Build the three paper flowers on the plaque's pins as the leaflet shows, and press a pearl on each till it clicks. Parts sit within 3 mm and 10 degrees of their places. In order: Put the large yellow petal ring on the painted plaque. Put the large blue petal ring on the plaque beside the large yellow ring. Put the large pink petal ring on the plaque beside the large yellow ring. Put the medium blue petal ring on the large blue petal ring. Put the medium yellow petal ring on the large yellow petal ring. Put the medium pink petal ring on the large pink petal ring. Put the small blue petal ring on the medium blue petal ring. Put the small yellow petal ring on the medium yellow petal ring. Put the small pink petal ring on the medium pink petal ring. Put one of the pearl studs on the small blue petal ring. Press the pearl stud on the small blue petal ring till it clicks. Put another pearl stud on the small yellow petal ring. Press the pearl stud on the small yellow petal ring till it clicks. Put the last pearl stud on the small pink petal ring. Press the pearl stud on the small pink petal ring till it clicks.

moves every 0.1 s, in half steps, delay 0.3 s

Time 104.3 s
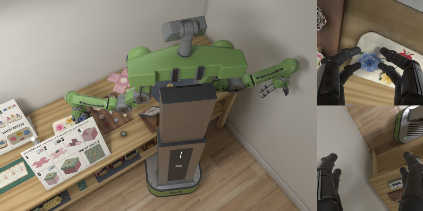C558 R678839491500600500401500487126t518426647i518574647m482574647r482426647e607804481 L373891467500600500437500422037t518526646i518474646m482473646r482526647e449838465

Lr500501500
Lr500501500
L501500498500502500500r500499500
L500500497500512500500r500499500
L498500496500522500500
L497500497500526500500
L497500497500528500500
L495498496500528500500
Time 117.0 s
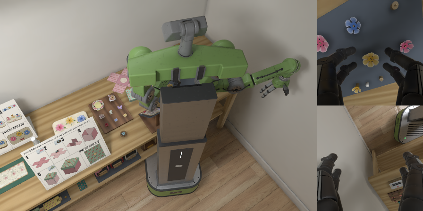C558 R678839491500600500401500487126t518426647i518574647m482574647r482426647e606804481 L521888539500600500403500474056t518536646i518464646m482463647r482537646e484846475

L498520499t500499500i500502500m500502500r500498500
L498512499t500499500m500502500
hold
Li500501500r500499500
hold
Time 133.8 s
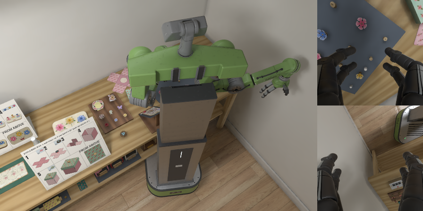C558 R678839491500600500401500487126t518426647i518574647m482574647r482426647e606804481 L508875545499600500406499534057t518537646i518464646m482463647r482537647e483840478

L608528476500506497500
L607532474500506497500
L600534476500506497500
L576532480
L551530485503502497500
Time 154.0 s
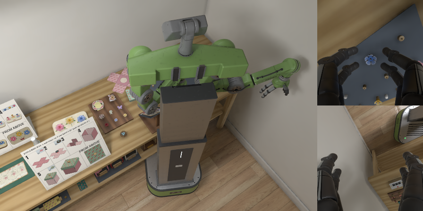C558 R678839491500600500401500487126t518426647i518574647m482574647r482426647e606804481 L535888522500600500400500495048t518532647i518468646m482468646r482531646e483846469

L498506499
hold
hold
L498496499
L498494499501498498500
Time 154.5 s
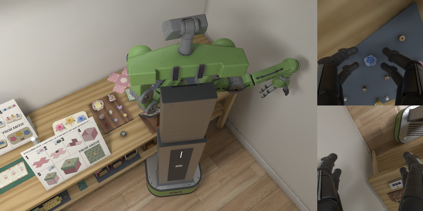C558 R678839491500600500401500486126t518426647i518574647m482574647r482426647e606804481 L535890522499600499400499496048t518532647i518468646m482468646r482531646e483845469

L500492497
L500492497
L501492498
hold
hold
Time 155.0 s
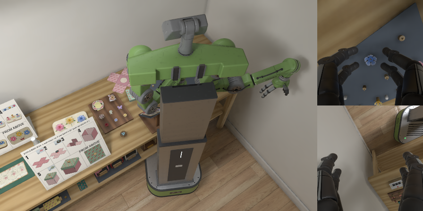C558 R678839491500600500401500487126t518426647i518574647m482574647r482426647e606804481 L535889522499600500400499495048t518532647i518468646m482468646r482531646e483845469

hold
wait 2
L496498499
hold
L497500497
hold
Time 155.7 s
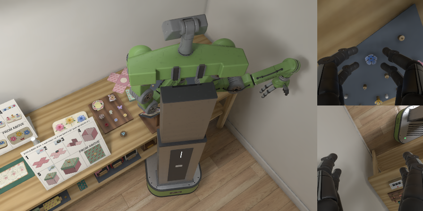C558 R678839491500600500401500487126t518426647i518574647m482574647r482426647e606804481 L535888522499600500400499495048t518532647i518468646m482468646r482531646e483845469

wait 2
R498492499e500494500 L498500499e498494499
R498484499e500486500 Le497486497
R498476499e500478500 Le495480496
R497476497e500478500 Le495478496
R497482497 L498498499
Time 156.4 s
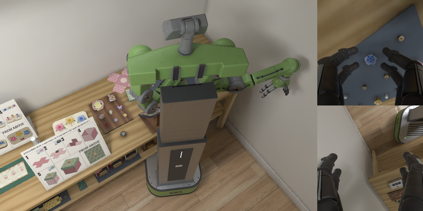C558 R678838491500600500401500487126t518426647i518574647m482574647r482426647e606802481 L535888522499600500400499495048t518532647i518468646m482468646r482531646e482843468

hold
R498496499
hold
hold
L498500499501502498500
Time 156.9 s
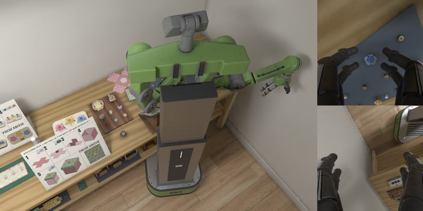C558 R678834491500600500401500486126t518426647i518574647m482574647r482426647e606799481 L535888522499600500400499495048t518532647i518468646m482468646r482531646e482841468

L496504499501508498500t500495500i500505500m500505500r500496500
L493508499500516500500
L491514498500526500500t500499500i500501500m500501500r500499500
L494518498501530498500t500499500i500502500m500502500r500498500
L496522499500522497500
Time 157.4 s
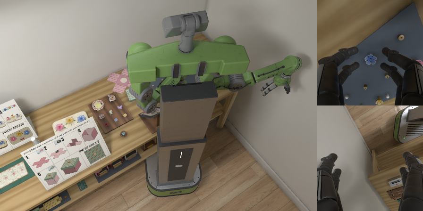C558 R678834491500600500401500487126t518426647i518574647m482574647r482426647e606799481 L534889522500600500400500501041t518528647i518471646m482471646r482529646e481841468

L498522499498512499500t500498500r500499500
L498514499500506500500r500499500
hold
hold
hold
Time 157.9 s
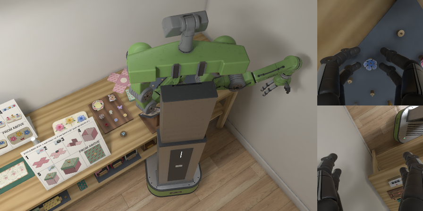C558 R678834491500600500401500487126t518426647i518574647m482574647r482426647e606799481 L534894522500600500402501518038t518527646i518473646m482473646r482527646e481841467

Lt500495500i500505500m500505500r500496500
hold
Lr500496500
Lt500499500r500499500
Lt500499500i500501500m500501500r500499500
Lt500501500r500498500
Lt500501500
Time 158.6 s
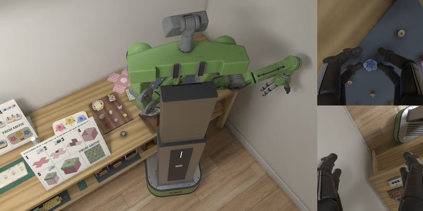C558 R678834491500600500401500487126t518426647i518574647m482574647r482426647e606799481 L533894522501600500402501518028t518522646i518477646m482478646r482523646e480841466

Lt500501500
hold
Lt500499500
hold
hold
L497498497
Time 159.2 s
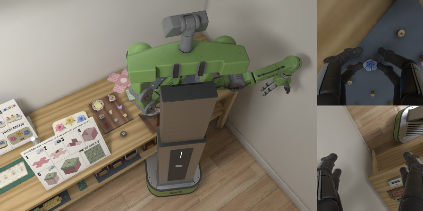C558 R678834491500600500401500487126t518426647i518574647m482574647r482426647e606799481 L533894522501600500402501518028t518522646i518478646m482478647r482522646e480841466

L497494497r500499500
L497488500m500501500r500499501
L497484500
L498482499
L500480497r500498500
L500484500
Lr500498499
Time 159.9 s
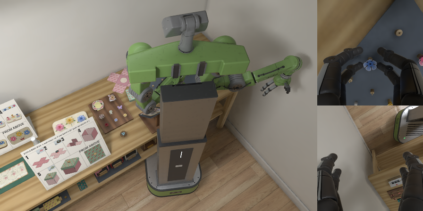C558 R678834491500600500401500487126t518426647i518574647m482574647r482426647e606799481 L533892522501600500402501518028t518521646i518478646m482478647r482522647e480841466

hold
L498498499m500502500
hold
hold
hold
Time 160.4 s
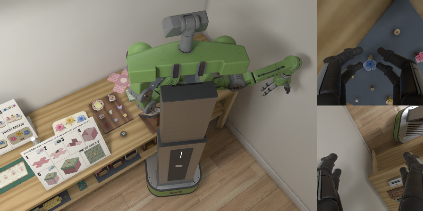C558 R678834491500600500401500487126t518426647i518574647m482574647r482426647e606799481 L533889522501600500402501518028t518521646i518478646m482478647r482522647e481841467

L486484504500498500500
L468466510500496500500
L442460522500492500500m500502499
L419464532500490500500
L404470537500490500500
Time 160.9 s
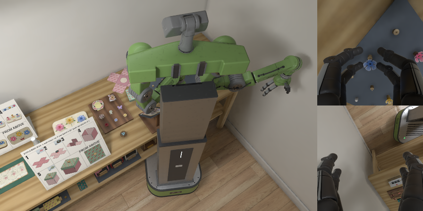C558 R678834491500600500401500487126t518426647i518574647m482574647r482426647e606799481 L532887523501600500401501517028t518521646i518478646m482478647r482522647e480840467

L400478542500490503500r500498499
L398482545500490503500
L396486544500488503500
L396488541500488503500
L394488540500488503500
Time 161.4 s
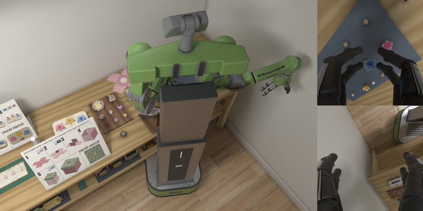C558 R678834491500600500401500487126t518426647i518574647m482574647r482426647e606799481 L510878532501600500400501508028t518521646i518478646m482478646r482522647e479839465

L393490538502490501500
L393492536500490503500
L390492529500490503500
L390492523500488503500
L389494515500488503500
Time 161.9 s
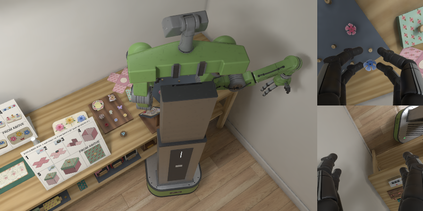C558 R678834491500600500401500487126t518426647i518574647m482574647r482426647e607799481 L483875543502600500400502498028t518521646i518478646m482478647r482522646e478838471

L387494508500490503500
L386496497502490501500
L388498485502490501500
L391500472500490503500
L393500463500488503500
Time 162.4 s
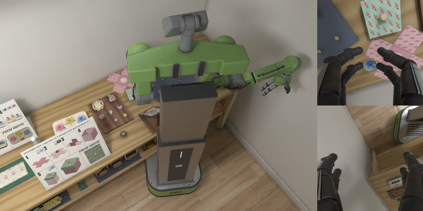C558 R678834491500600500401500487126t518426647i518574647m482574647r482426647e607799481 L454874548501600500401501488028t518521646i518478646m482478647r482522646e473836478

L396500453499488502500
L401500444499490502500
L406502435499490502500
L411504429500488503500
L416504423500488503500
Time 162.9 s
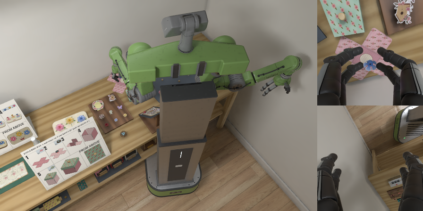C558 R678834491500600500401500487126t518426647i518574647m482574647r482426647e607799481 L427874539501600500402501478028t518521646i518478646m482478647r482522646e467835479

L421506419499490502500
L424506416499490502500
L426506413499488502500
L431506411499488502500
L435508410499490502500
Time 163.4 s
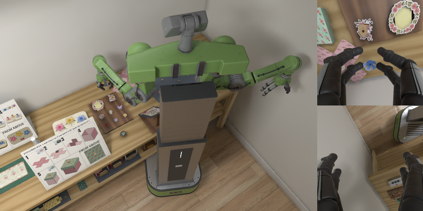C558 R678834491500600500401500487126t518426647i518574647m482574647r482426647e607799481 L405875520501600501405501469028t518521646i518478646m482478647r482522646e462834475

L436510408499490502500
L439510408499488502500
L441512405499488502500
L441512405499490502500
L446516406497490500500
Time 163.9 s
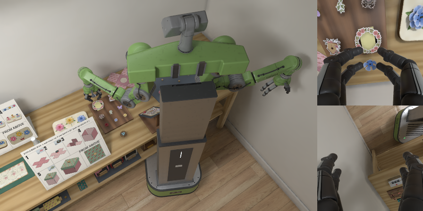C558 R678834491500600500401500487126t518426647i518574647m482574647r482426647e607799481 L387877497501600501409501460028t518521646i518478646m482478647r482522646e456834471

R500500500 L452518411497490500500
L462520430499492502500
L474520453499494502500
L489514475
hold
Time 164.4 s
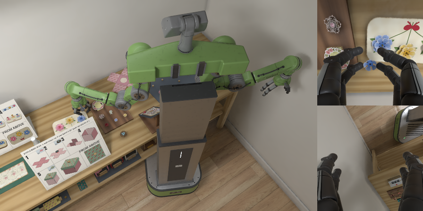C558 R678834491500600500401500487126t518426647i518574647m482574647r482426647e607799481 L373881473501600501413501451028t518521646i518478646m482478647r482522646e447832466

hold
Lm500501500
Lr500498500
hold
Lm500502500
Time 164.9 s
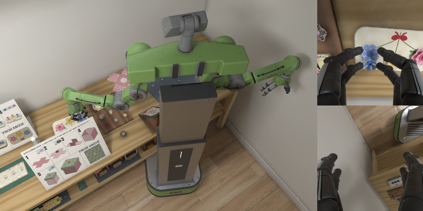C558 R678834491500600500401500487126t518426647i518574647m482574647r482426647e607799481 L370883469501600500414501449028t518521646i518478646m482478647r482522646e446832465

hold
hold
L505506494
L507512488
L507514488
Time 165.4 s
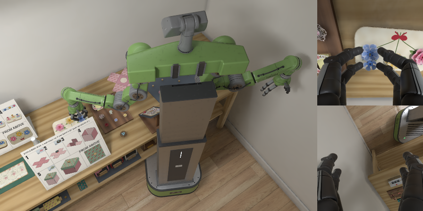C558 R678834491500600500401500487126t518426647i518574647m482574647r482426647e607799481 L370883469501600500414501449028t518521646i518478646m482478647r482522647e446832465

L504514493
L501510496m500502499
L501506498
L500504500r500499499
hold
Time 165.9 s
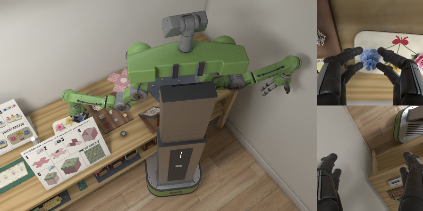C558 R678834491500600500401500487126t518426647i518574647m482574647r482426647e607799481 L372887467501600500414501449028t518521646i518478646m482478647r482522647e447833465

L500502500
L500502500
L500504500
L500504500r500498500
L501506498
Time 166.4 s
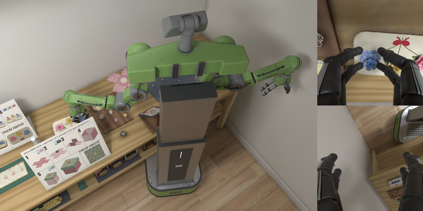C558 R678834491500600500401500487126t518426647i518574647m482574647r482426647e607799481 L372888467501600500414501450028t518521646i518478646m482478646r482522646e448833465

L500506500
L500504500m500499500r500501500
L500502500
hold
hold
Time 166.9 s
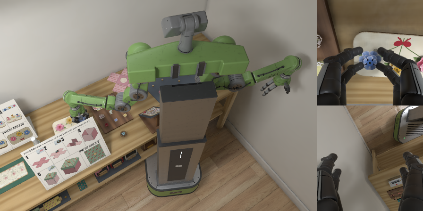C558 R678834491500600500401500487126t518426647i518574647m482574647r482426647e607799481 L372889467501600500414501449028t518521646i518478646m482480646r482521646e448833465

hold
Lt500506500i500494500m500494500r500506500
Lm500493500
hold
Lt500502500
Lt500501500
hold
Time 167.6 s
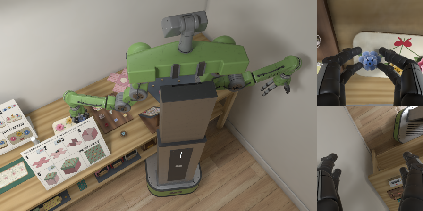C558 R678834491500600500401500487126t518426647i518574647m482574647r482426647e607799481 L372889467501600500414501449037t518527647i518474646m482474646r482526646e448833465

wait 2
L501494498
L501480498
L500472500
L505470504
L511478509500500500500
L520488517
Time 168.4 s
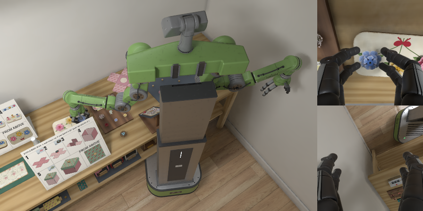C558 R678834491500600500401500487126t518426647i518574647m482574647r482426647e607799481 L372887467500600500414500449040t518528647i518472646m482472646r482528646e448833465

L523500519
L522508518
L514510511
L505508507
L499506504
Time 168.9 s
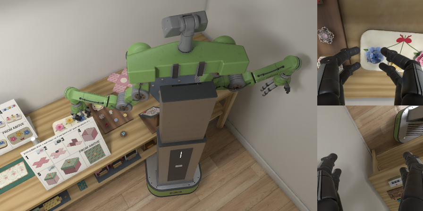C558 R678834491500600500401500487126t518426647i518574647m482574647r482426647e607799481 L376883470500600500414500449040t518528647i518472646m482472646r482528646e452834466

L497506503
L499506502
L499504502
L497504503
L497504503
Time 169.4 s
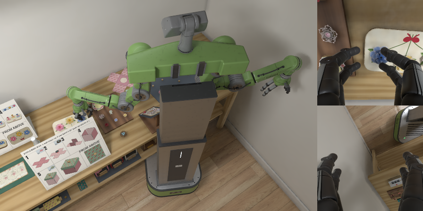C558 R678834491500600500401500487126t518426647i518574647m482574647r482426647e607799481 L377885472500600500414501449040t518528647i518472646m482472646r482528646e452834466

L497506503
L497506503
L494496501
L488480493
L479474485
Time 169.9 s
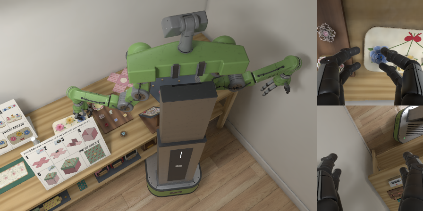C558 R678834491500600500401500487126t518426647i518574647m482574647r482426647e607799481 L376887473500600500414501449040t518528647i518472646m482472646r482528646e452834466

L470480480
L473490483
L485496490
hold
hold
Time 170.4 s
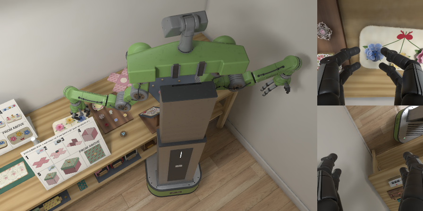C558 R678834491500600500401500487126t518426647i518574647m482574647r482426647e607799481 L371883470500600500414500449040t518528647i518472646m482472646r482528646e446832465

hold
hold
L505500494500492500500t500497500i500502500m500502500r500498500
L510500488499486502500t500499500m500501500
L513504487499484502500t500499500
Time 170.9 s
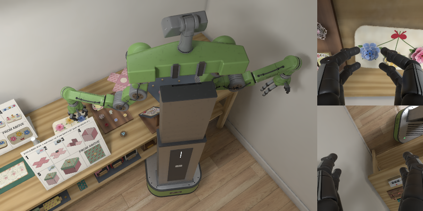C558 R678834491500600500401500487126t518426647i518574647m482574647r482426647e607799481 L370883469500600500414500449040t518528647i518472646m482472646r482528646e446832465

L512508489500486500500t500499500
L508518494i500501500m500501500r500499500
L503524497500496500500m500502500
L500526500t500499500i500502500r500499500
L500524500i500501500
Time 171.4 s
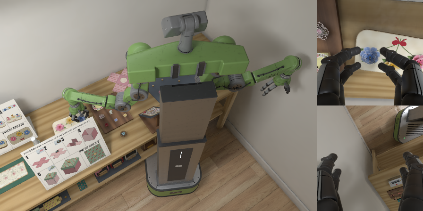C558 R678834491500600500401500487126t518426647i518574647m482574647r482426647e607799481 L372884467500600500420500440036t518526647i518474646m482473646r482526646e448833465

L500514500
Li500499500
Lt500501500
hold
Lt500497500i500502500m500502500r500498500
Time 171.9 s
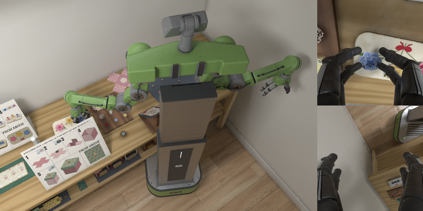C558 R678834491500600500401500487126t518426647i518574647m482574647r482426647e607799481 L372889467500600500421500439034t518525646i518475646m482475646r482525646e449834465

L500500497t500495500i500504500m500504500r500496500
Lr500496500
Lt500499500i500501500m500501500r500499500
Lt500499500i500501500m500501500r500499500
Li500502500m500501500r500499500
Li500501500
Lt500499500i500501500
Lm500501500r500499500
Lt500501500
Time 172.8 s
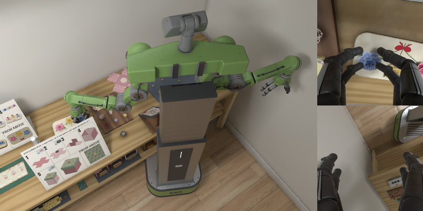C558 R678834491500600500401500487126t518426647i518574647m482574647r482426647e607799481 L372889466500600500420500439026t518521646i518479646m482479646r482521646e449834465

Lt500501500
hold
hold
L503498500500494500500
L503498500500488500500
L502500501500486500500
L502500501500486500500
L502500501500490500500
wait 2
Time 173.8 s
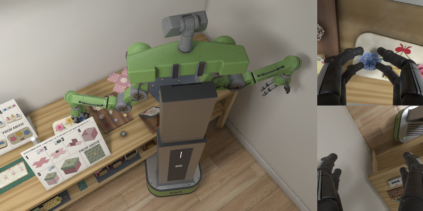C558 R678834491500600500401500487126t518426647i518574647m482574647r482426647e607799481 L373889467500600500426500433026t518521646i518479646m482479646r482520646e449834465

hold
Lt500505500i500496500m500496500r500505500
hold
hold
Lt500501500
L500492500
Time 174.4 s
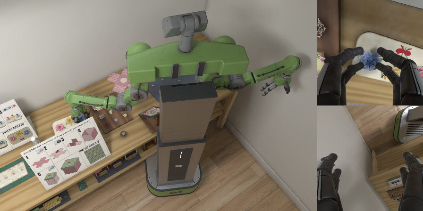C558 R678834491500600500401500487126t518426647i518574647m482574647r482426647e607799481 L373889467500600500428500431029t518523647i518478646m482478646r482522646e449834465

L500480500
L500472500
L500470500
L500476500
hold
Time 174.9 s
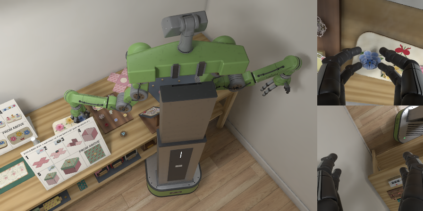C558 R678834491500600500401500487126t518426647i518574647m482574647r482426647e607799481 L373887467500600500428500431034t518525647i518475646m482475646r482525646e449834465

hold
hold
L511488515t500506500i500494500m500494500r500506500
L523480535500498500500i500493500m500493500r500507500
L538482560500496500500
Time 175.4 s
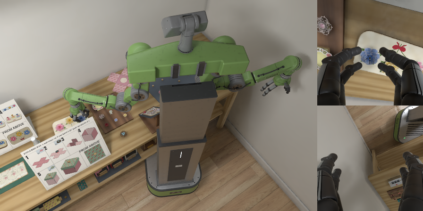C558 R678834491500600500401500487126t518426647i518574647m482574647r482426647e607799481 L373883467500600500428500431034t518525647i518475646m482475646r482525646e449833465

L552490582t500502500
L557494594501496498500t500501500
L557498597501496498500
L555500597501496498500
L556500596501496498500
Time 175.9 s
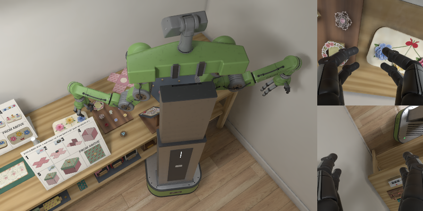C558 R678834491500600500401500487126t518426647i518574647m482574647r482426647e607799481 L382879481499600500429499429047t518531647i518469646m482469646r482532646e457835468

L557498597503496500500
L559498595503496500500
L561496592501496498500
L564492592501496498500
L567490589501496498500
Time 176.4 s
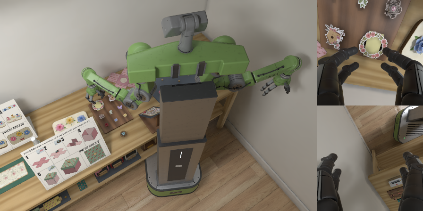C558 R678834491500600500401500487126t518426647i518574647m482574647r482426647e607799481 L397879507499600500432499427047t518532647i518468646m482468646r482532646e463836472

L571490587501496498500
L576488581501496498500
L582486573503496500500
L587486567504496498500
L592488561503496497500
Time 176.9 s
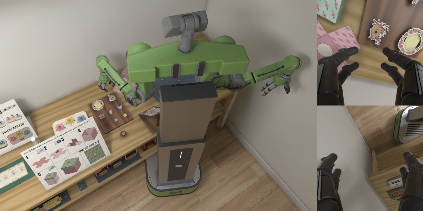C558 R678834491500600500401500487126t518426647i518574647m482574647r482426647e607799481 L415877530499600499435499424047t518532647i518468646m482468646r482532646e466836477

L596490553501496498500
L600492549501496498500
L602496543501496498500
L605498540501496498500
L606500536501496498500
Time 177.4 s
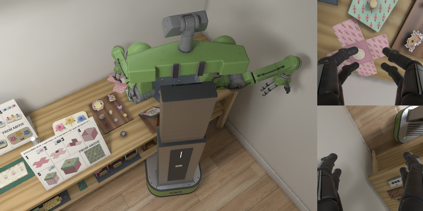C558 R678834491500600500401500487126t518426647i518574647m482574647r482426647e607799481 L439874547499600500438499422047t518532647i518468646m482468646r482532646e471836481

L605502533503496497500
L607504531501496496500
L605506530500496497500
L605508530501496498500
L606512528501496498500
